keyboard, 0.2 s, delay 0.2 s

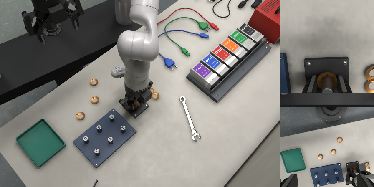R -193 578 504, 0 100 0, 84 0 54, 85. L 18 867 447, 0 100 0, 74 0 68, 31. Camera 903, 3 87 48, 100 -4 0

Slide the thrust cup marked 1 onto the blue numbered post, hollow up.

L> r17 x11
